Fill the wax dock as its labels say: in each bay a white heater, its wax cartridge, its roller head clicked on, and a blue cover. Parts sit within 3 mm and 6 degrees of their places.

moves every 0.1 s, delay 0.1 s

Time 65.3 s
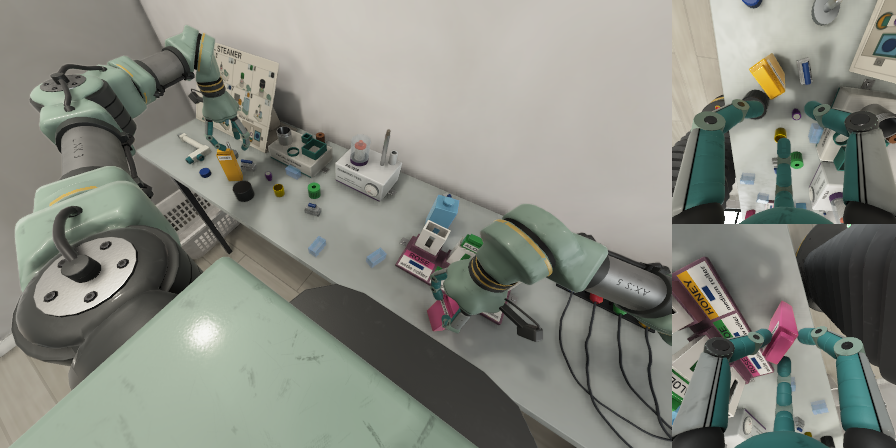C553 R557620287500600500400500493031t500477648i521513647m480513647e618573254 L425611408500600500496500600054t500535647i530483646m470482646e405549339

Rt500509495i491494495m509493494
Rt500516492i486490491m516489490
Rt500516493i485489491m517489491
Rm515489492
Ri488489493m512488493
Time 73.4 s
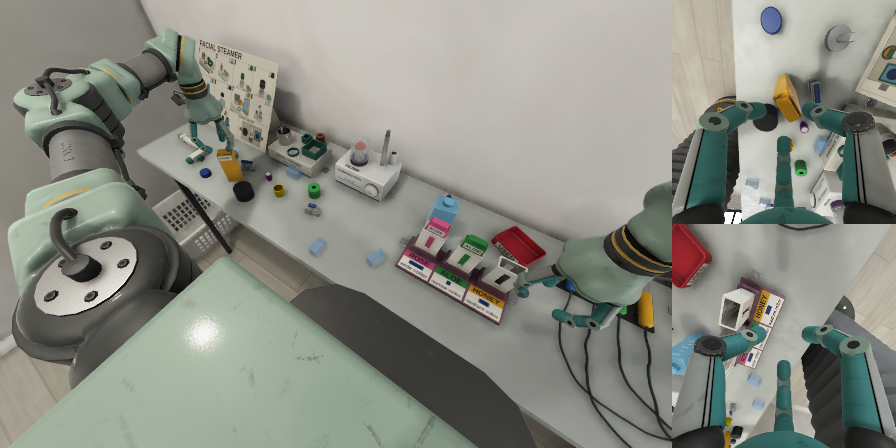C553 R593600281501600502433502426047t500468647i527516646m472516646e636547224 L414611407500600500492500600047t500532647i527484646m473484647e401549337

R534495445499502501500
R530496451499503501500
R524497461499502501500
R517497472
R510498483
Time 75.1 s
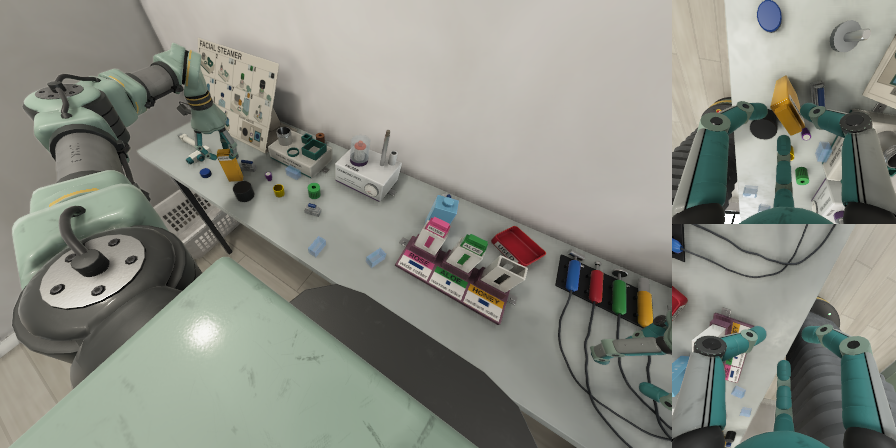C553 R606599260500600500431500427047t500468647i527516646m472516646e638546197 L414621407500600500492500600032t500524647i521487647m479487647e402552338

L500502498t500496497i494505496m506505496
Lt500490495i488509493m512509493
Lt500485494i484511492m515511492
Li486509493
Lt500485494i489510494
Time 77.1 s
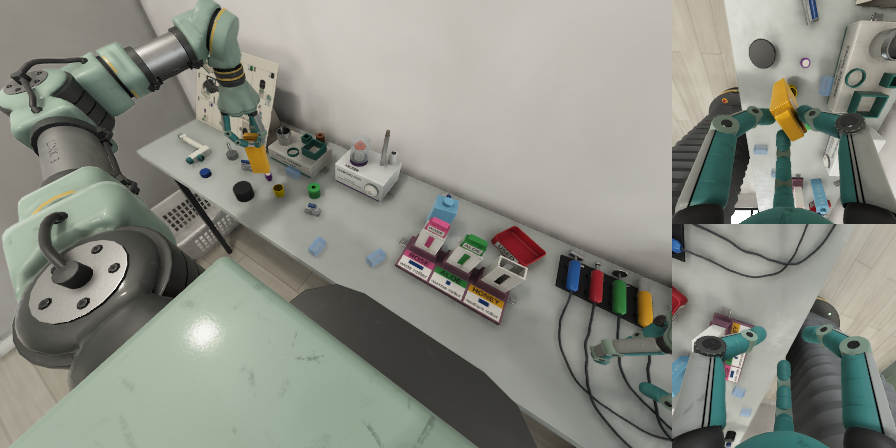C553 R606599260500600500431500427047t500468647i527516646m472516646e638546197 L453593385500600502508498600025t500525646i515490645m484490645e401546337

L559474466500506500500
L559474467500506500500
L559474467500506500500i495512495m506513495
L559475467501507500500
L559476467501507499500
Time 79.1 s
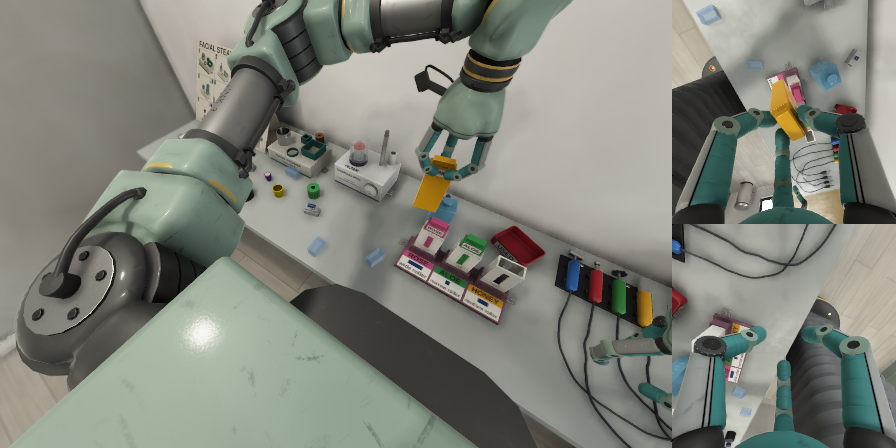C553 R606599260500600500431500427047t500468647i527516646m472516646e637546197 L553572330502600504542495591022t500525646i512490644m487490643e488529350

L561498466501506499500
L560500466501506499500e560501467
L560502467501506499500
L559508467500506499500
L557515468500507499500t500483493i495512495m505511496
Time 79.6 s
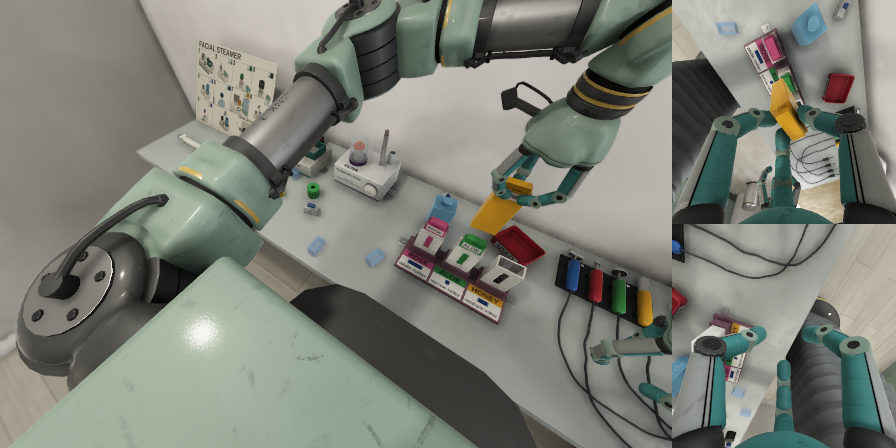C553 R606599260500600500431500427047t500468647i527516646m472516646e637546197 L580572316502600505550494586022t500525646i513490643m487490644e513528336

L549526471500506499500
L539536477501506499500
L525540485501505499500
L512535492
L503525497
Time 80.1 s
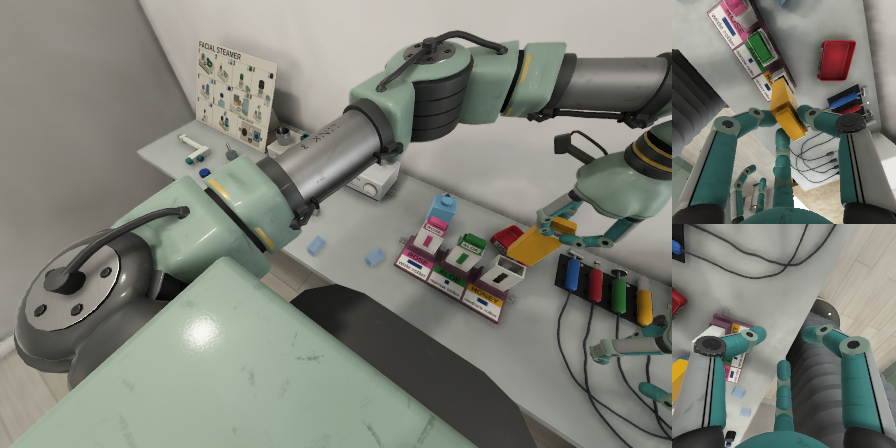C553 R605599260500600500431500427047t500468647i527516646m472516646e637546198 L596587307503600505557494582022t500525647i513490644m487491644e527537325

L499515499500501499500i495513495m504511496
L498507500
hold
hold
hold
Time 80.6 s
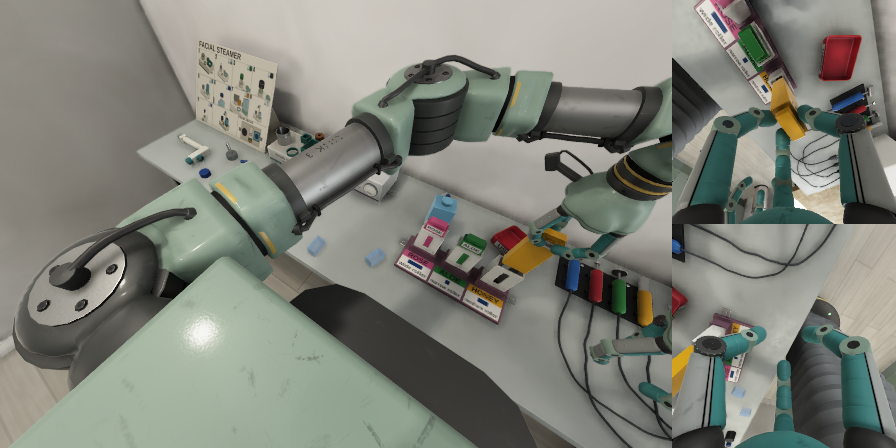C553 R606599260500600500431500427047t500468647i527516646m472516646e637546198 L596591307503600505558494581022t500525647i513490644m487491644e527540325

hold
Lt500483492i496513495m503511496
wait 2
L496498500
Lm502511496
hold
L497498500
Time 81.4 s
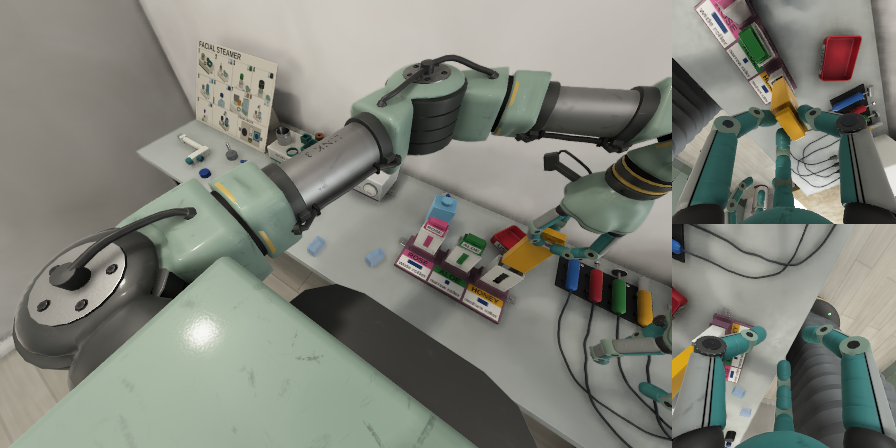C553 R606599260500600500431500427047t500468647i527516646m472516646e637546198 L596591307503600505558494581023t500525646i513491644m486491644e527540326

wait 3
L498498499
L497500498
L496502498500500499500
L496504498
L497504499
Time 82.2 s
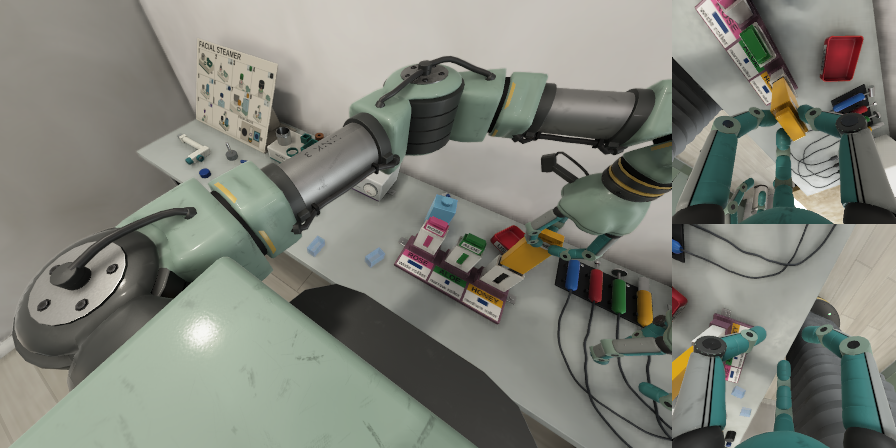C553 R606599260500600500431500427047t500468647i527516646m472516646e637546198 L595592307504600505558493581023t500525646i513491644m486491644e526541326

L498505500
L498504500
hold
hold
hold
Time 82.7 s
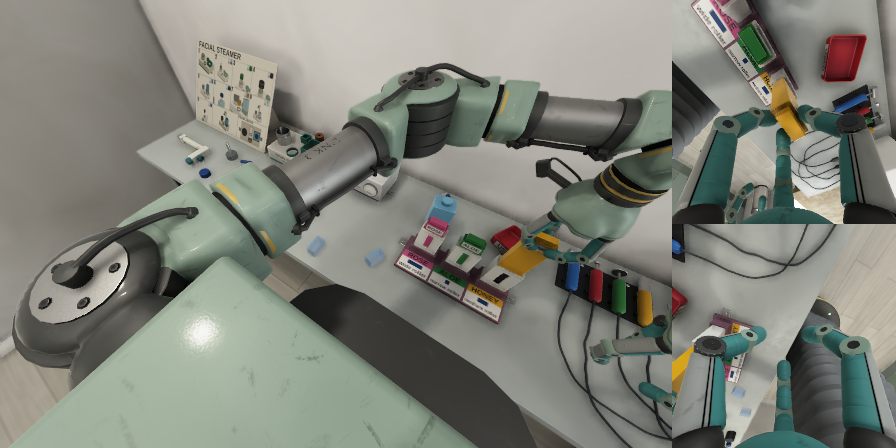C553 R606599260500600500431500427047t500468647i527516646m472516646e637546198 L595595307504600505558493581023t500525646i513491644m486491644e526543327

L498504499
L498513499t500482492i497513495m501511497
L498525500
L498534500e501529499
L498539500
L498540499
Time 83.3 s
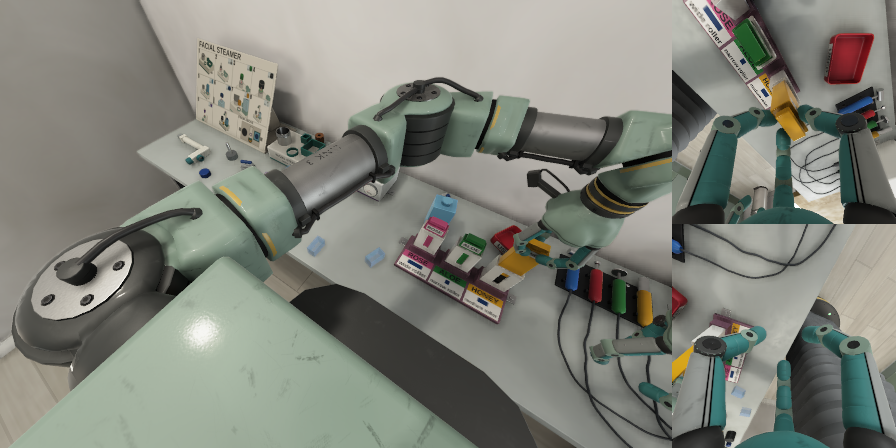C553 R606599260500600500431500427047t500468647i527516646m472516646e637546198 L595604307504600505558493581023t500525646i513491644m486491644e526551327

L498532500
L498523499t500486494i496506497m501508498
L499512500t500495498i499503499m500503499
Lt500501500i501500500m499500500
Lt500502500i502500500m498499500
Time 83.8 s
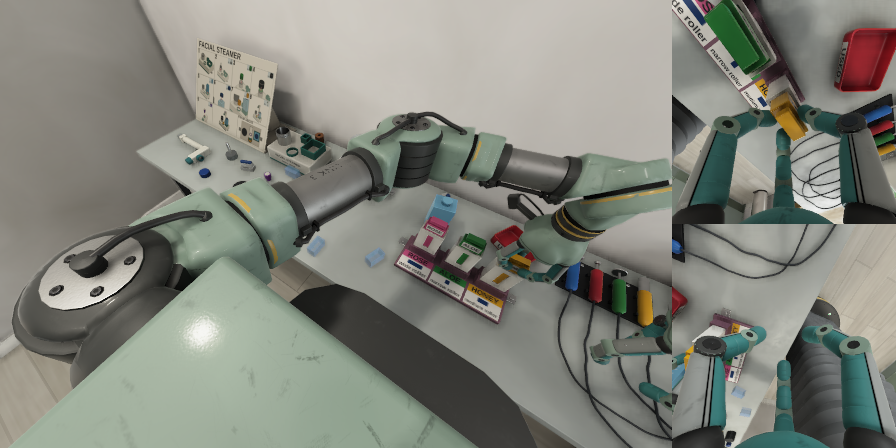C553 R605599260500600500431500427047t500468647i527516646m472516646e637546198 L595616307504600505558493582024t500526647i513490644m486491644e526558327

L498499499t500503500i503499500m497498500
Lt500504500i504498500m496498500
Lt500504500i510496502m491496502
Lt500501500
Lt500499500i507497502m493497502
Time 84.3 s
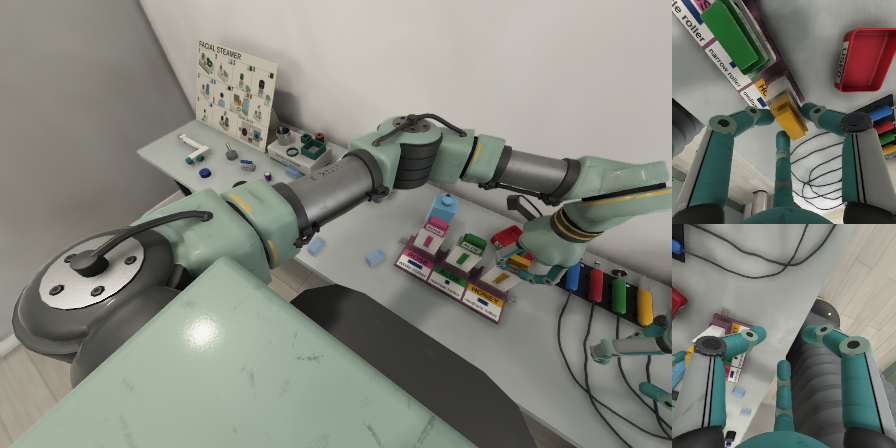C553 R606599260500600500431500427047t500468647i527516646m472516646e637546198 L595616307504600505558493581037t500532647i520487645m480487645e526558327

L498495500i504499501
L498488500
R496499502 L492478503500499500500
R491501505 L480468509500497500500
R481505513500502500500 L465467517499496500500
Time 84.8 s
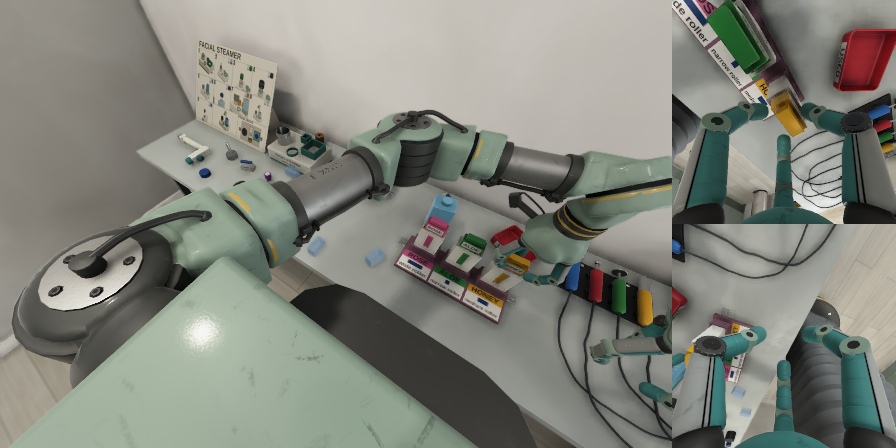C553 R605599260500600500431500427047t500468647i527516646m472516646e637546199 L594612308504600505557493582043t500530647i525486646m475485646e524554329

R469509523500504500500 L451472524499494501500
R459512532500507500500 L442481529499494501500t500502500i503498500m498499500
R452515538500509500500 L438488532499493501500e449500537
R449516539500510500500 L436492532499494501500m498499500
R448517539500511500500 L437495531499494501500
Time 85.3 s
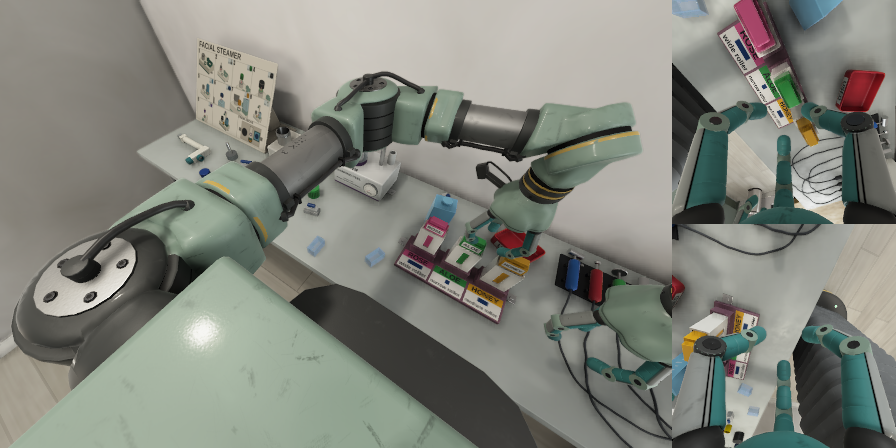C553 R592604272500600500425500433047t500468647i527516646m472516646e635551221 L574602319503600505550494586047t500532647i527484646m473484646e505551345

R448516539500511500500 L437496530499494501500
R448517539500511500500 L437496530499493501500
R447517539501511500500 L436496530499493501500
R447517540501511500500 L436496531499493501500
R448517540501511500500 L437496531499494501500
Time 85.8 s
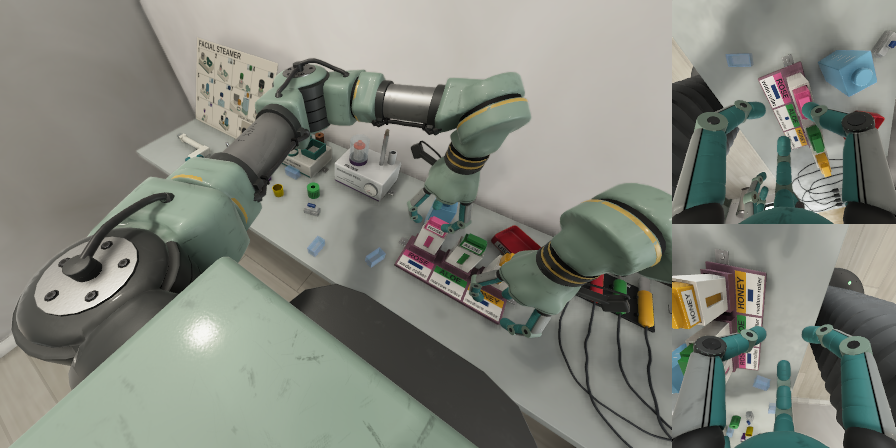C553 R570611289500600500416500446047t500468647i527516646m472516646e624559249 L548601332502600503542496591048t500532647i528484646m473484647e478551355

R448516540500511500500 L437496531499494501500
R449516539500511500500 L438496531499494501500
R449516539500511500500 L438496531499494501500
R449517539501511500500 L438496531499494501500
R449517539501511500500 L438496530499493501500
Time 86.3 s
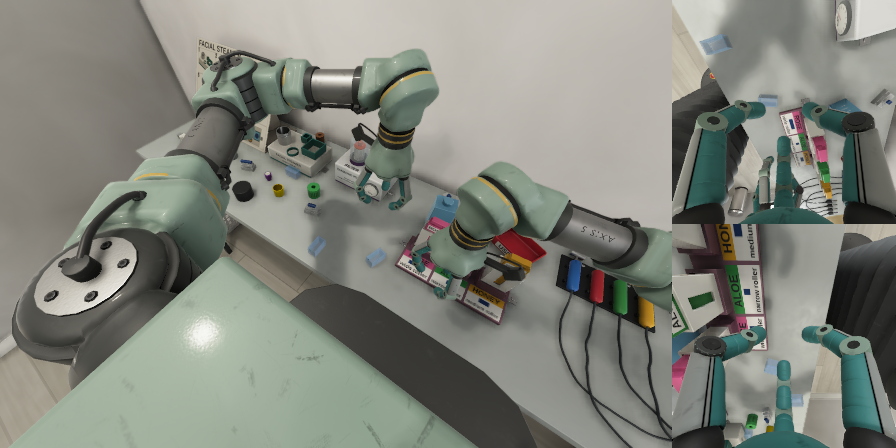C553 R549619306500600499408500461047t500468647i527516646m472516646e605566270 L522600345501600502533498594048t500532647i528484646m473484647e450549357

R449517539501511500500 L438496530499493501500
R450517538501511500500 L439496530499493501500
R453516536501510500500e447507527 L442496528499494501500
R458514532501509500500e452503522 L448496526500495500500
R467510525501507501500 L458497520500496500500
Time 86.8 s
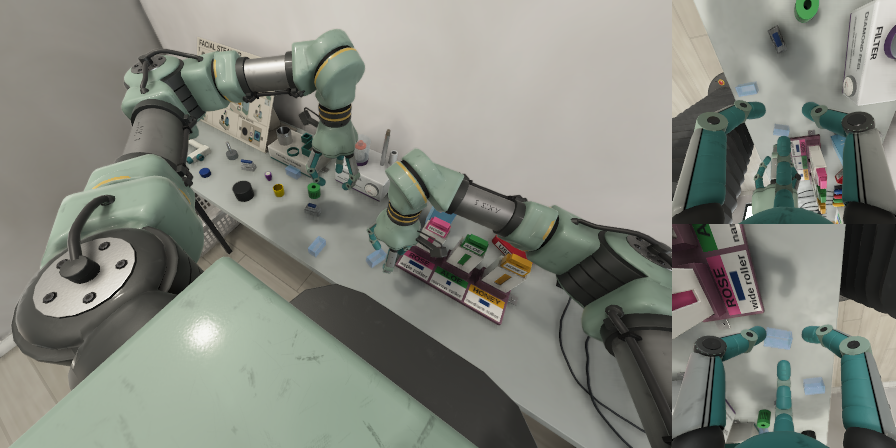C553 R527627324501600499403501477047t500468647i527516646m472516646e583570283 L494599360500600500523500597048t500532647i528484646m473484647e425548350

R476507517 L470497514
R486504509 L483498507
R494501504
L498498500
hold
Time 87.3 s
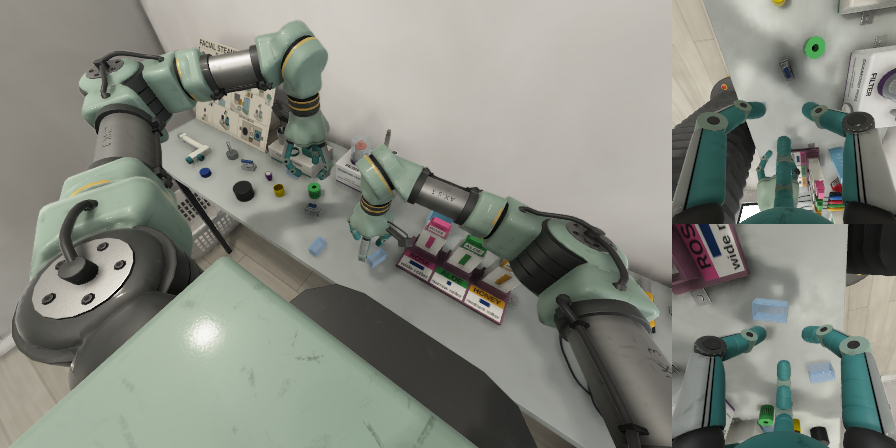C553 R520630329500600500402500480047t500468647i527516646m472516646e576571286 L486598364501600500521500598048t500532647i528484646m473484647e418547347

hold
hold
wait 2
L502499497
L503499497
L503499497
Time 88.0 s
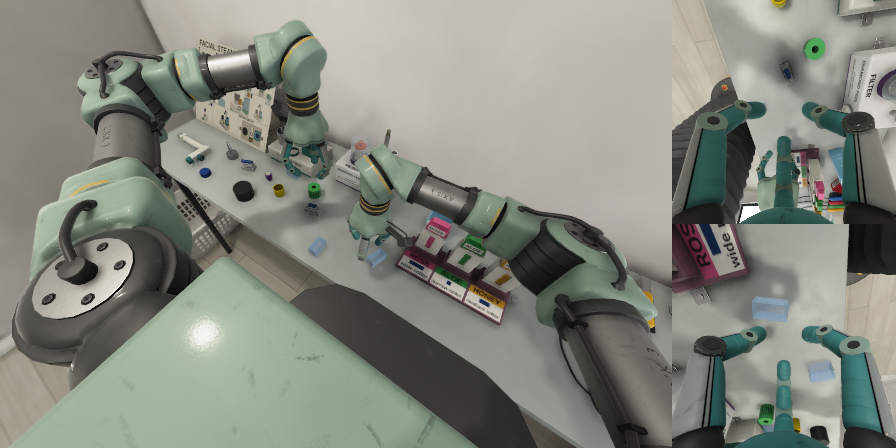C553 R520630329500600500402500480047t500468647i527516646m472516646e576571286 L486599364500600500521500598048t500532647i528484646m473484647e418547347

hold
L501498498
hold
hold
B501502500
B502510500
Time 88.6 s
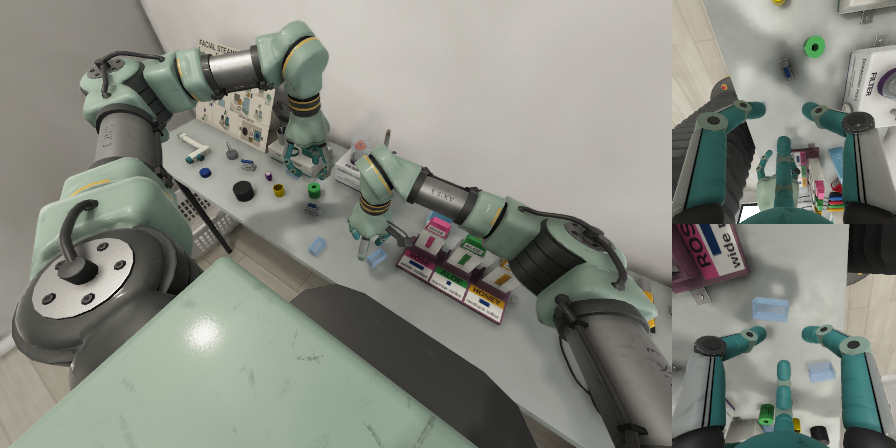C553 R520629330500600500402500480047t500468647i527516646m472516646e576571286 L486598364500600500521500598048t500532647i528484646m473484647e418547348

B505521500
B508532500
B510542500
B511549499
B513553499
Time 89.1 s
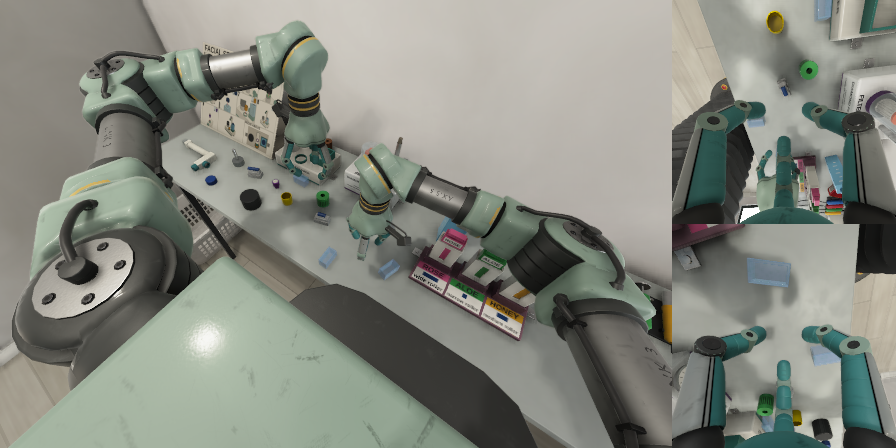C553 R520630330500600500402499480047t500468647i527516646m472516646e575571287 L486599365500600500521500598048t500532647i528484646m473484647e418547348

B514555500
B513555500
B512551499
B511545499
B509537500
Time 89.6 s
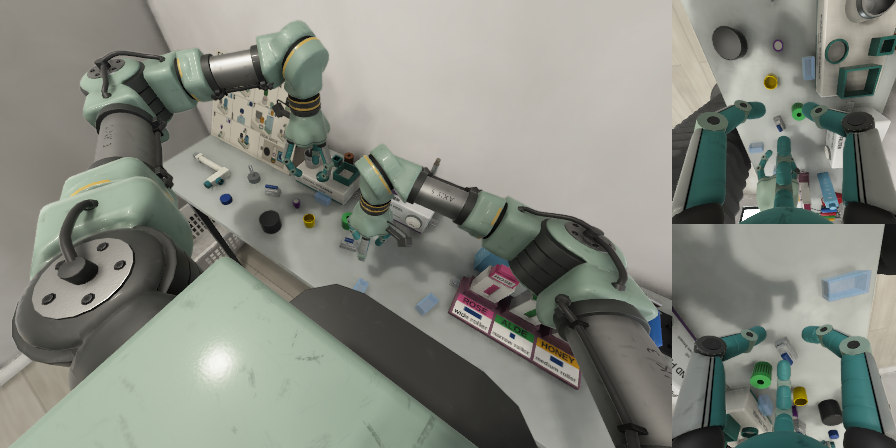C554 R521630329500600500402500480047t500468647i527516646m472516646e577571285 L487599364501600500521500598048t500532647i528484646m473484647e420547347

B506528500
B504517500
hold
hold
hold
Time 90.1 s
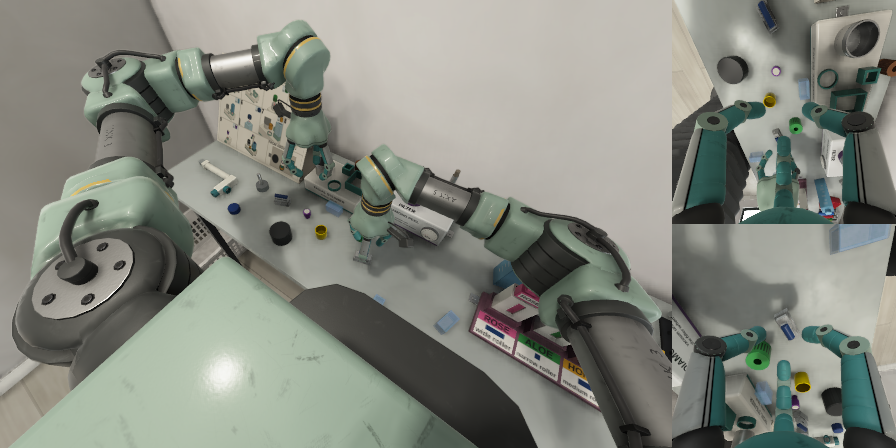C554 R521629329500600500402500480047t500468647i527516646m472516646e577571285 L487598363500600500521500598048t500532647i528484646m473484647e420547347

hold
hold
hold
hold
hold
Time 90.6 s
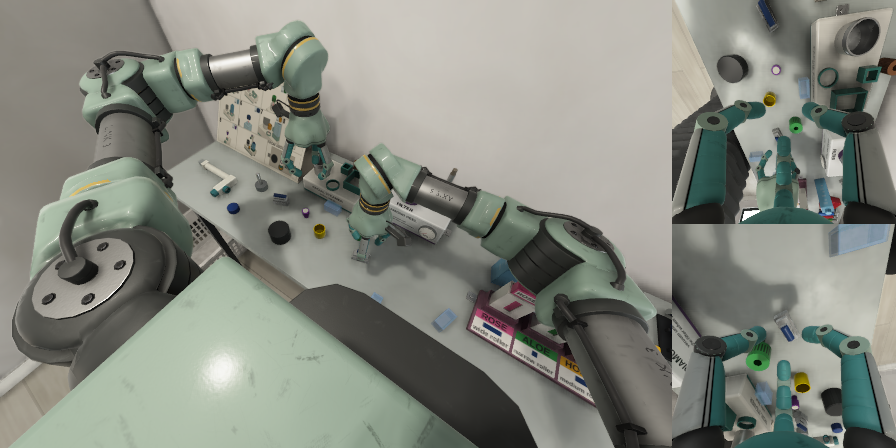C553 R520630330500600500402500480047t500468647i527516646m472516646e576571286 L486599364501600500521500598048t500532647i528484646m473484647e419547347

hold
hold
hold
hold
R497502500 L495504501
